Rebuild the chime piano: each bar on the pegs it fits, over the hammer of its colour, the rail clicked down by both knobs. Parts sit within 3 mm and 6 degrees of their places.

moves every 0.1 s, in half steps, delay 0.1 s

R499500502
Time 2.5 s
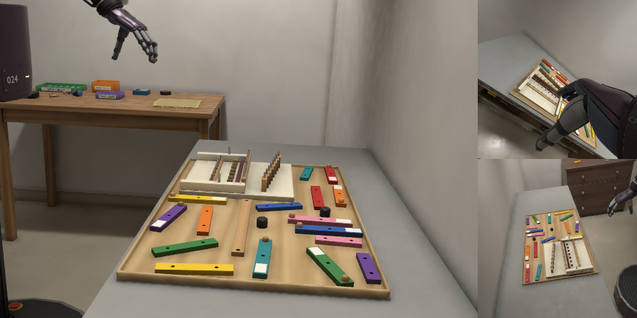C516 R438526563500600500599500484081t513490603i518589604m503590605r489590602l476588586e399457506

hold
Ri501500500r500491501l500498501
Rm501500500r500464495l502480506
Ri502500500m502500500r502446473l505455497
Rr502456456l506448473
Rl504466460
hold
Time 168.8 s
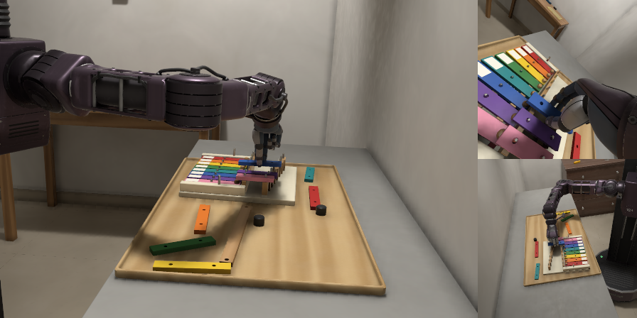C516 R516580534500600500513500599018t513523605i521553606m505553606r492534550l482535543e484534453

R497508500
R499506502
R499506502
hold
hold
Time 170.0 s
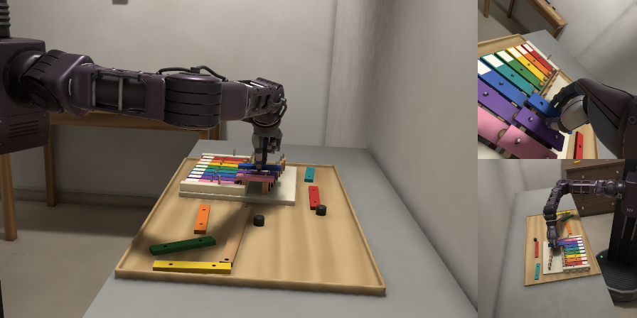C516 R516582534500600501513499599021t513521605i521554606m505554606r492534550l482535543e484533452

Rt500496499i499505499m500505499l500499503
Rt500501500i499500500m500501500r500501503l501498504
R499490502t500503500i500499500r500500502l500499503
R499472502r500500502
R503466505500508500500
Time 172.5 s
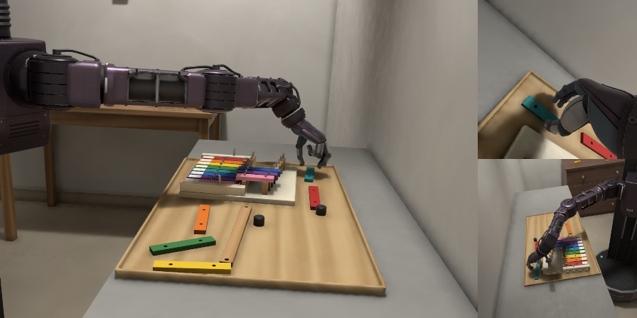C516 R551591566500600500598500482032t513517604i520562605m505562605r492534555l482533549e489538513

hold
hold
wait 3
R497496498
hold
hold
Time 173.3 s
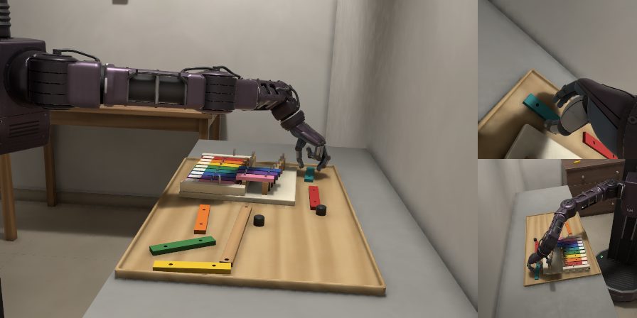C516 R551591565500600500598500483032t513517604i520562605m505562605r492534555l482533549e489539513

R498498499
hold
R498500499
R498506499
R498514499
R498520499
R497522500
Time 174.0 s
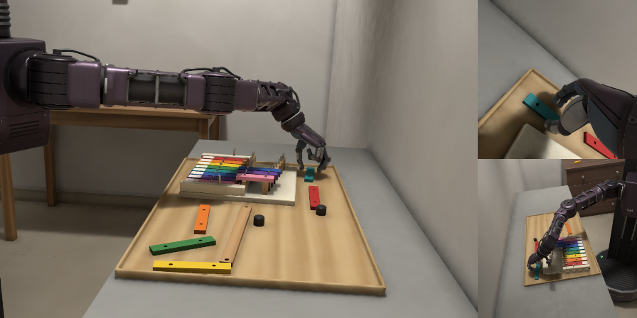C516 R551593565500600500598500483032t513517604i520562605m505562605r492534555l482533549e489539513

R497514500
hold
hold
Rt500504500i500495500m500495500
hold
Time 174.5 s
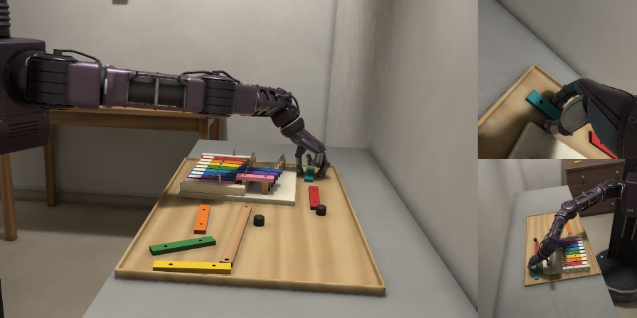C516 R551596565500600500598500483032t513517604i520562605m505562605r492534555l482533549e489541514

Rt500504500i500495500
Rt500504500i500494500m500495500
Ri500493499m500495500
R496500499500500500500t500504500i499493499m500495500
Rt500499500i499493499m501500500
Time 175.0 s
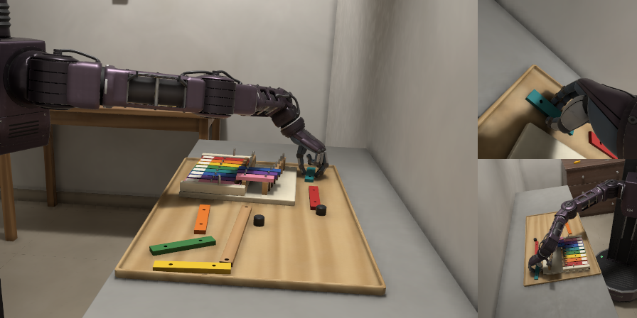C516 R551596565500600500598500482021t513522604i521557606m505554605r492534555l482533549e489541514

Ri500495500
R497500500t500504499i500499500m500497499
Rt501510498i500499499m499495498r500500498l501500499
Rt501513497i499498499m499494498l501500498
Rt501511497m500495498r500500497
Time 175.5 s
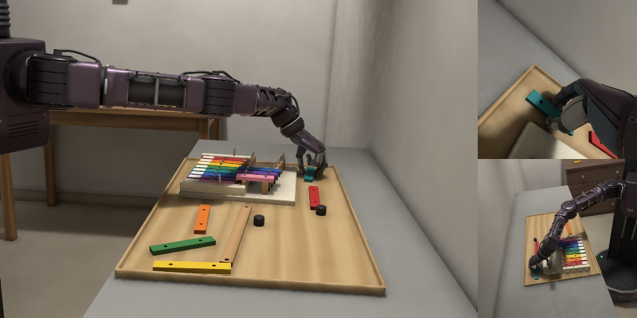C516 R551596565500600500598500482019t513523604i520554605m505554605r492534555l482533549e489541513

R498488499i499495499l501500498
R498460499r500500498l500500498
R498428499m500494498r500500498
R497406500
R492412497500494500500r500500498l500500498
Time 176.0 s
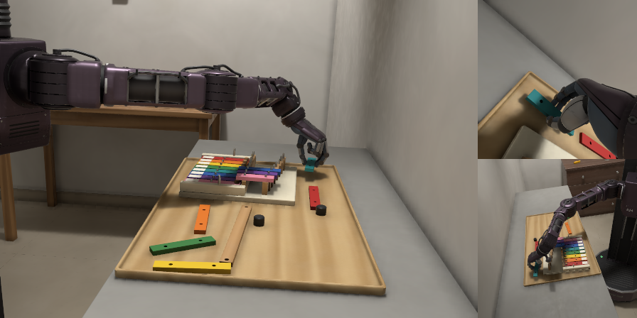C516 R551587565500600500598500482018t513523604i520554605m506554605r492534551l482533546e490538512

R486440492500482500500
R475472480500464500500t500510498r500500498
R459492468500444500500
R445498460500428500500
R438500456500422500500r500501499l500501499
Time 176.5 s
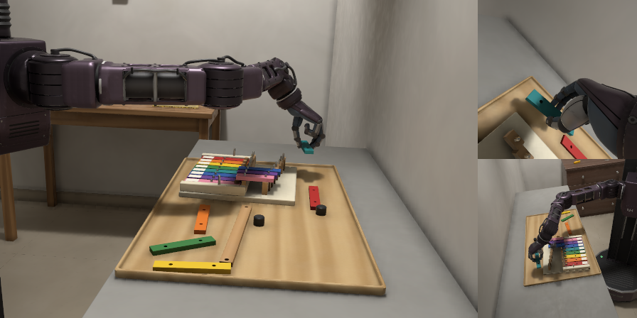C516 R547576562500600500600500506018t513523604i520554605m506553605r492534549l482533544e493533499

R438498456499418502500
R439498457499418502500
R439500457500418503500
R439500457502418501500r499501499l500501499
R441498459502418501500
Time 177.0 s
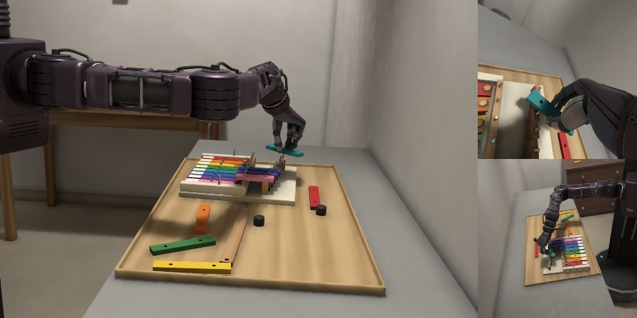C516 R531577550500600499568500573018t513523604i520554605m506553605r492534548l482534543e491534472

R441498459502420501500
R447502464499428502500
R461504472499444502500
R475510483502464501500
R488518493502484501500
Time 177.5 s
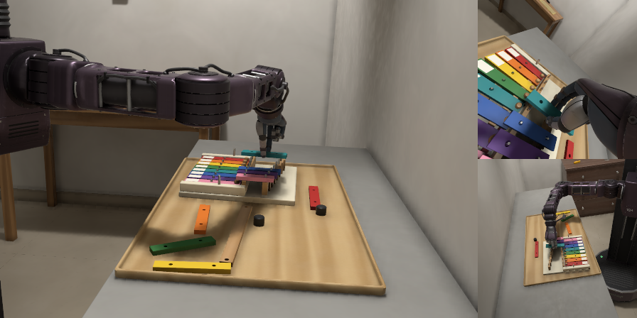C516 R519577541501600500519500598018t513523604i520554605m506553605r491535547l482535543e487534459

R496518499
R497512500
hold
hold
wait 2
Re502490504
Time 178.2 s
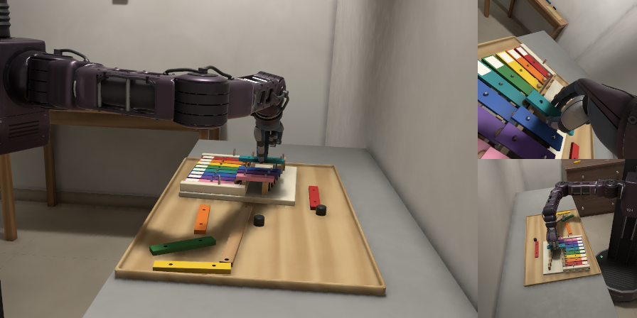C516 R518580540500600500512500599018t513523604i520554605m506553605r491535547l482535543e487534458

R500500503
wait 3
Rr500500502
hold
hold
Rr500499501
hold
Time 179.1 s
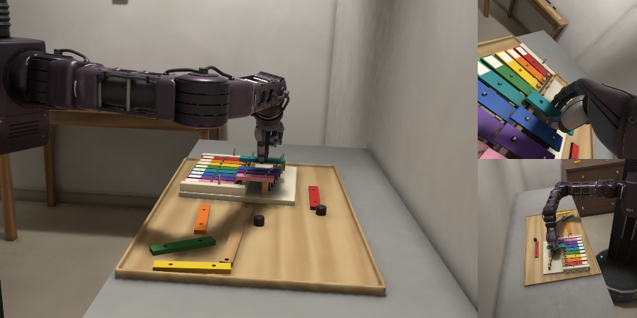C516 R518580541500600500512500599018t513523604i520554605m506553605r491535549l482535543e487534459

Rr500499501
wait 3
R497498500497498500500
hold
R497502500
R497506500500498500500
R497508500
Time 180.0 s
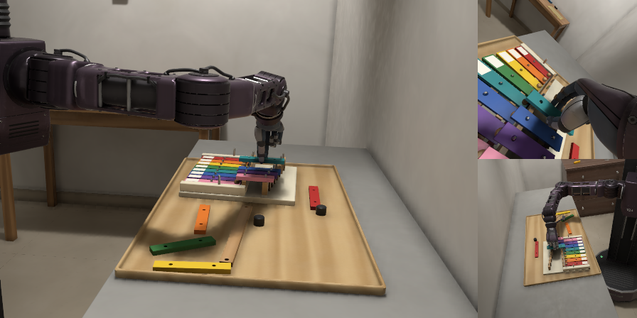C516 R518580541500600499511501599018t513523604i520554605m506553605r491534550l482535543e487534459

R497508500
R497508500
R499506502
hold
hold
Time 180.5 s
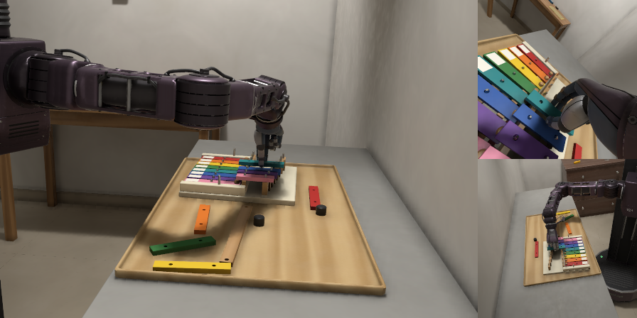C516 R518582541500600499511501599018t513523604i520554605m506553605r491534550l482535543e487534459

R497500500
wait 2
Rt500505499i500498499m500497499
Rt501500500i500499500m500499500
Rt500498500i500502500m500502500
Rt500496500i500504500m500504500
Rt500494500i500508500m500508500r500500501l500500501
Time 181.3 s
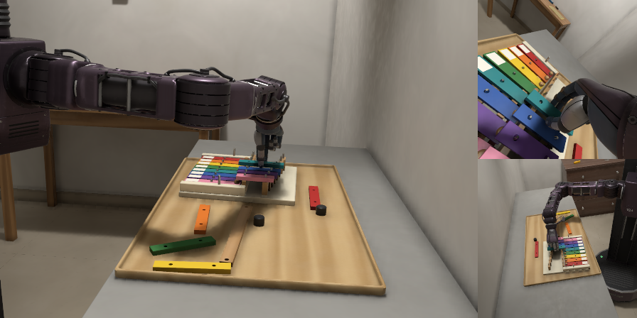C516 R518582541500600499511501599020t513522605i520555605m506554606r491534550l482535543e487534459

Rt500494500i500506500r500500502l500498504
Rt500496500l500499503
Rt500499500r500500502l501498503
R498488499t500501500r500500502l501499504
R498472499
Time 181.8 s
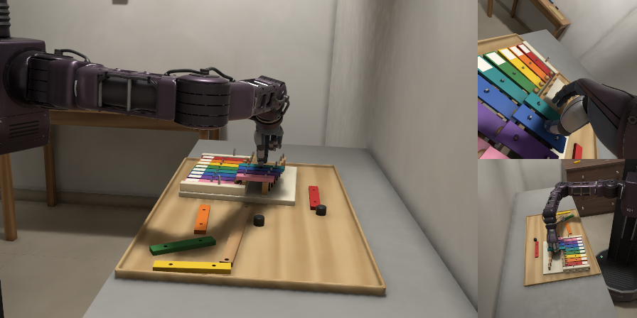C516 R518583541500600499511501599034t513516604i520562605m506562606r491534552l482533546e487534459

R493464492r500500502
R486472476500496500500r500500502
R477484449500490500500l500500501
R464492416500484500500
R455496396500480500500
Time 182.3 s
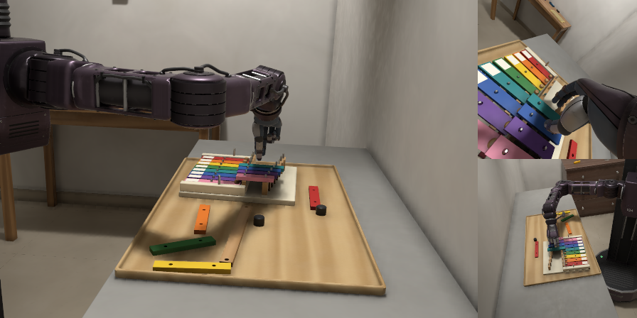C516 R516577536500600499508501600032t513517605i520562605m506562606r492534555l482532550e485533454

R452498389500480500500
R451500388500478500500e433492417
R451500388499478502500
R451500391499478502500
R451500388499478502500
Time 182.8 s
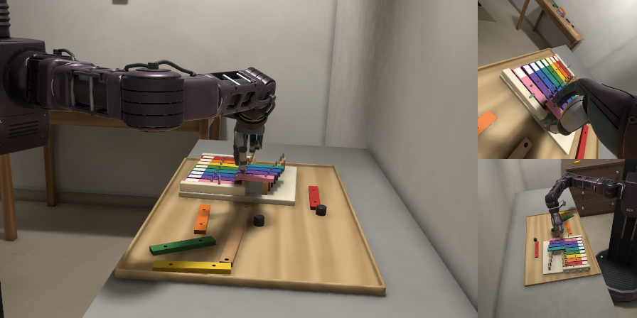C516 R504576509501600500490500600032t513517605i520562605m506562606r492534555l482532550e469530433

R451500388499478502500
R451500388499480502500e419482451
R452500389499480502500e420462460
R451500388499478502500e424444471
R452502389499478502500e435440482
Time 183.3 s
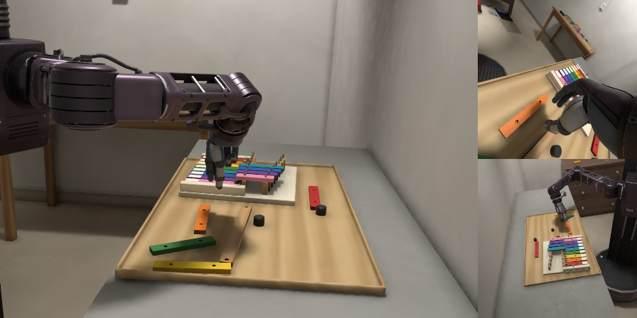C516 R493576483501600500475500597032t513517605i520562605m506562606r492534555l482532550e448526419

R454510390499478502500e442438490
R460528405499482502500e463450499
R470554431499486502500e483480499
R482566458e501510498
R492560484
